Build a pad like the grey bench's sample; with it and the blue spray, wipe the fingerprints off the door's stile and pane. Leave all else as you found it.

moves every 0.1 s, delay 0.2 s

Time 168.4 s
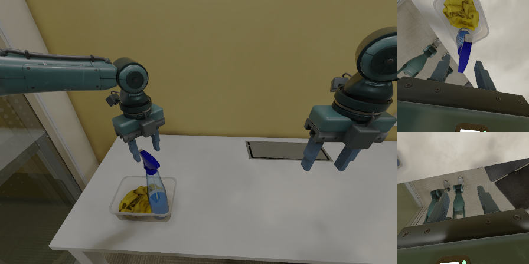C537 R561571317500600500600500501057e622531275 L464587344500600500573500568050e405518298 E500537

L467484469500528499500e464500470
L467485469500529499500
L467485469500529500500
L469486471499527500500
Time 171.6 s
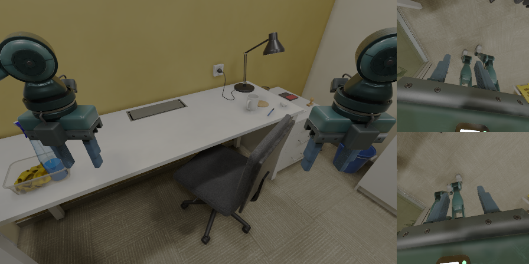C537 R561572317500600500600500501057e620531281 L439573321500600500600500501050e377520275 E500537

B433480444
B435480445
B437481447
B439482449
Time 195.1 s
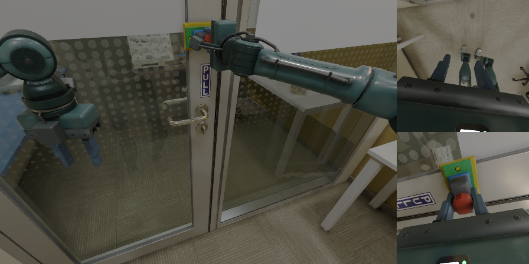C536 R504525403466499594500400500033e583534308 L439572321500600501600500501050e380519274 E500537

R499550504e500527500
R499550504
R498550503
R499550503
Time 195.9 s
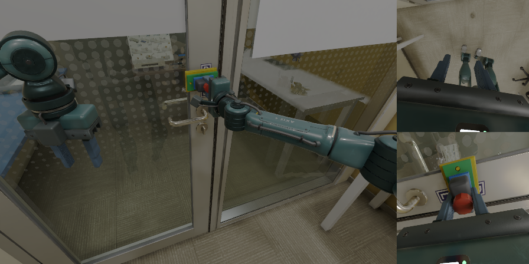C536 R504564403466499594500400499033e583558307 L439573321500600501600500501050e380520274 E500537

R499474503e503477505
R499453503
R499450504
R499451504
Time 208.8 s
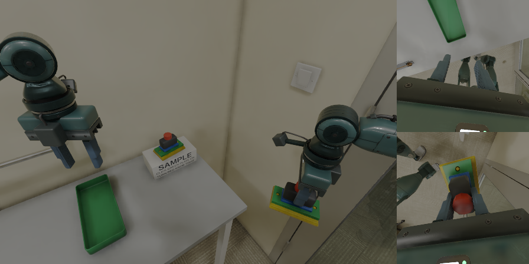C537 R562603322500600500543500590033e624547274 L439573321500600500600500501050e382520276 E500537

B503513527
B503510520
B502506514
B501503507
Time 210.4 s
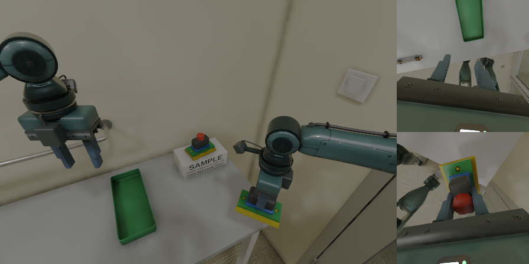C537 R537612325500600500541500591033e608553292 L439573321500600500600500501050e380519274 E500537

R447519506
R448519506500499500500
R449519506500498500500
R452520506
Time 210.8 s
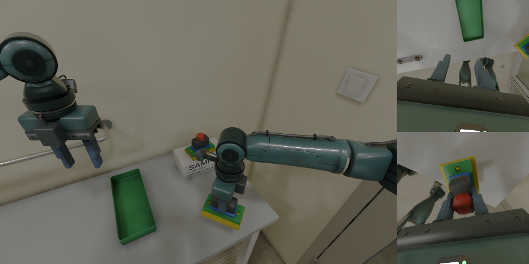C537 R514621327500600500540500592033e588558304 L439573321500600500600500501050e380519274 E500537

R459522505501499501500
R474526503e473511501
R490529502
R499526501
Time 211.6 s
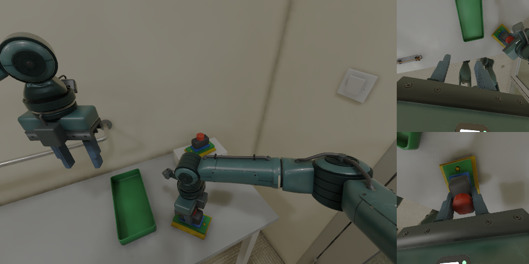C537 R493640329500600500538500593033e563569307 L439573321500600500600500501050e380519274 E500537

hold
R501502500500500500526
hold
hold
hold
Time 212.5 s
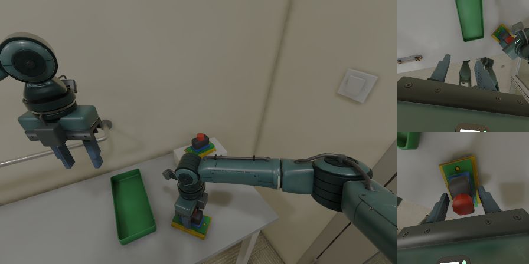C537 R493641329500600500538500593059e563570307 L439573321500600500600500501050e380520274 E500537

R499458499500500500540
R500453495500500500540
R500452490500500500540e506475506
R499451485500500500540
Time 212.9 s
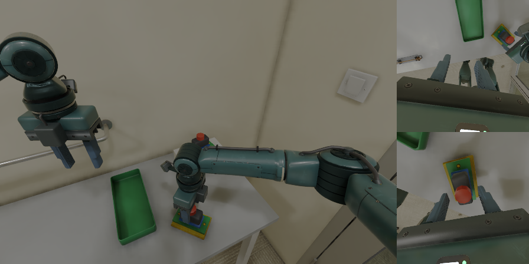C537 R493630329500600500538500593061e565565308 L439573321500600500600500501050e380520274 E500537

R499450482
R500450481
R500462486
R500482493
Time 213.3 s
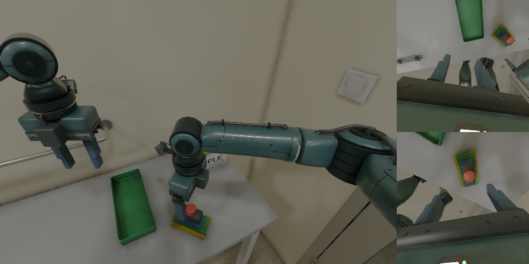C537 R493609323499600501537500593097e568555310 L439573321500600500600500501050e380520274 E500537

hold
hold
hold
hold
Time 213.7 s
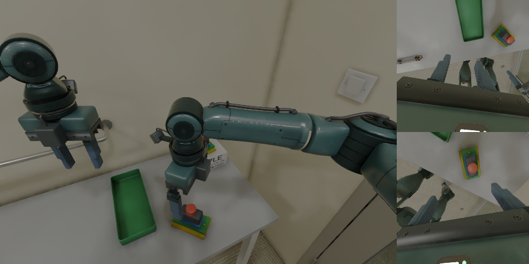C537 R493598319500600501537500593110e568550311 L439573321500600500600500501050e380520274 E500537

R500501500
hold
R500501500
hold
hold
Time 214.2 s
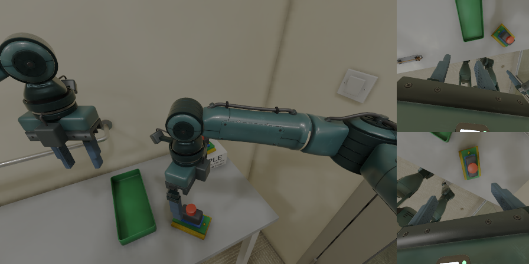C537 R493599319500600500537500593110e568551311 L439573321500600500600500501050e380520274 E500537

hold
hold
hold
hold
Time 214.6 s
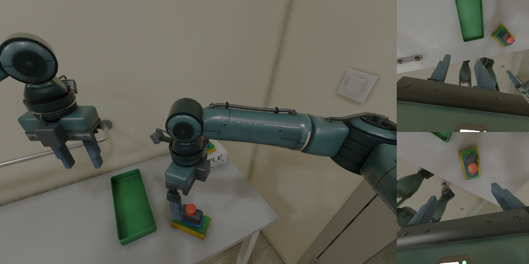C537 R493599319500600500537500593110e568551311 L439573321500600500600500501050e380520274 E500537

hold
hold
hold
hold
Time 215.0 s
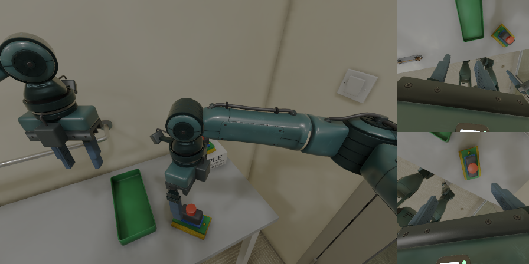C537 R493599319500600500537500593110e568551311 L439573321500600500600500501050e380520274 E500537

done
